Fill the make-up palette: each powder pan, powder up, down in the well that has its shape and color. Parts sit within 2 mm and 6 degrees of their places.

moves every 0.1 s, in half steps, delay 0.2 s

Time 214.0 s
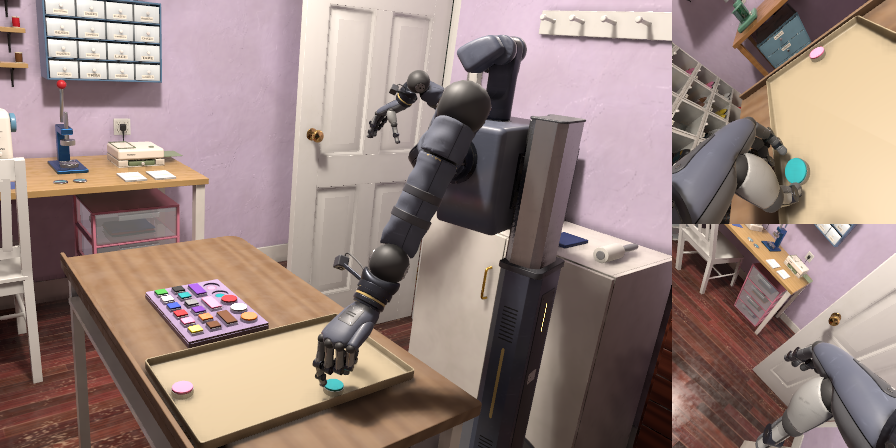C518 R547577742500600500426500567096t515488623i521606624m504606625r487607622l472604602e631567752 L513645480500600500569500572027t515482624i515425626m506457574r490460566l479461559e561525514

hold
L500514500t500502500i500498500
L501526502
L501524502
L500512500
L500504500
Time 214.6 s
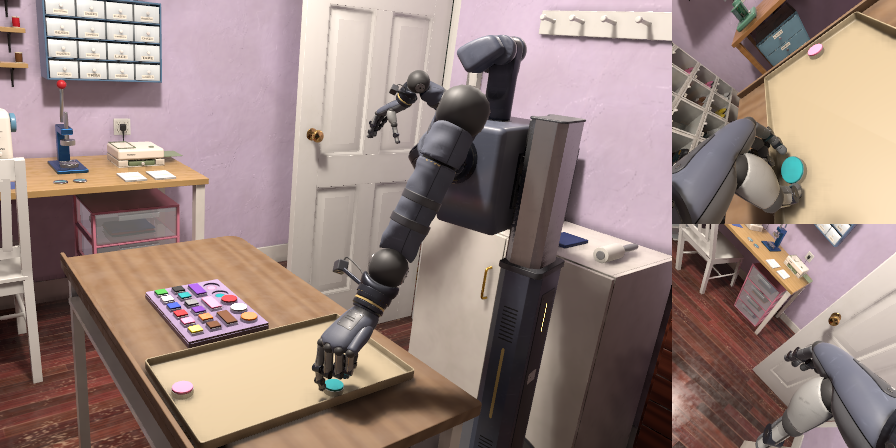C518 R547577742500600500426500567096t515488623i521606624m504606625r487607622l472604602e631567752 L513648480500600500569500572028t515483624i515423626m506457574r490460566l479461559e561528512

hold
hold
hold
Lt500494500i500505500
hold
Li500505500
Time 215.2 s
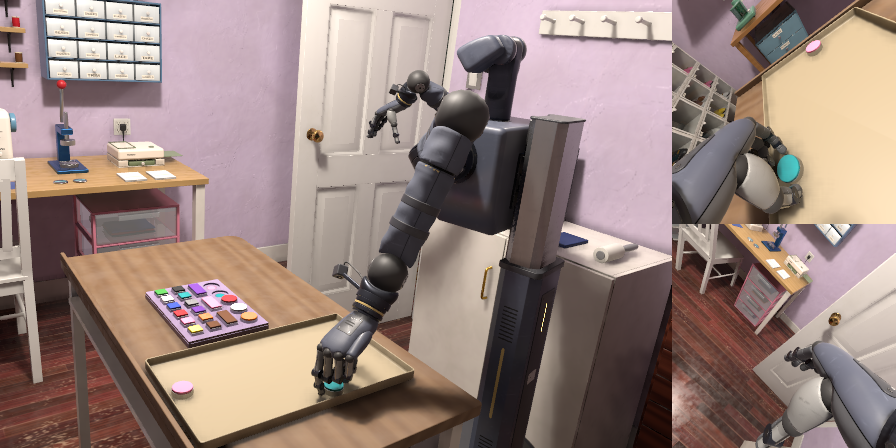C518 R547577742500600500426500567096t515488623i521606624m504606625r487607622l472604602e631567752 L513649480500600500569500572029t515484624i515423626m506457574r490460566l479461559e561529512

Lt500495500i500505500
Li500505500
Lt500497499i500504499
Lt501493498i501507498m500500498r500500498l500500499
Lt501489497i501511497m500500497r500500497l501500497
L500492500m500500497
L500476500t501489498i501511498m500500497r500500497l501499497
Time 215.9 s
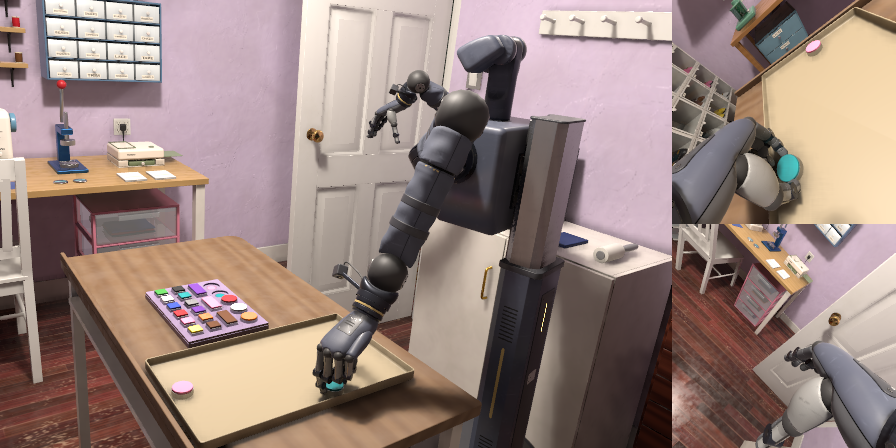C518 R547577742500600500426500567096t515488623i521606624m504606625r487607622l472604602e631567752 L513649480500600500569500572020t515478624i516429625m506457573r490460565l479461559e561529512

L493464511m500500497r500500497
L477464532t500489498m500500497r500500497l500500498
L457470554m500500497r500500497l500500498
L439478574
L431484583m500500497r500499497l500499498
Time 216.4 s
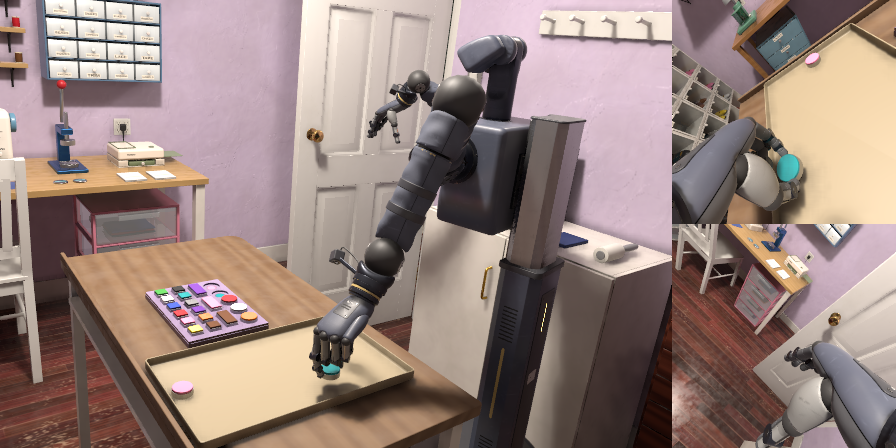C518 R548577741500600500426500567096t515488623i521606624m504606625r487607622l472604602e631567752 L510642485500600500569500572020t515477624i515429625m506456568r490460561l479460555e559523515

L430488587
L431490586m500500497l500499498
L432492588m500499498r499499499
L431494589
L430494587
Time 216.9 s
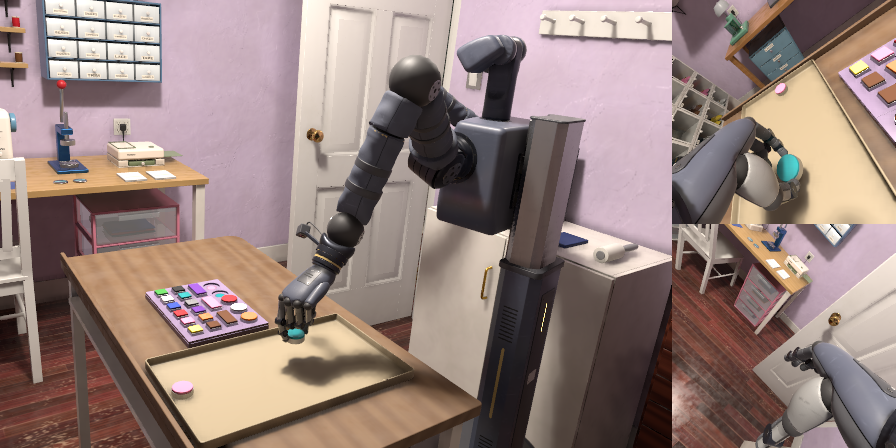C518 R547577742500600500426500567096t515488623i521606624m504606625r487607622l472604602e631567752 L492638508500600500569500572020t515477624i515429625m506456564r490459557l478459552e540517524

L430496587t501489498r500499499
L430498587
L430498587e450520521
L430500587e452528517
L430502587e455538509
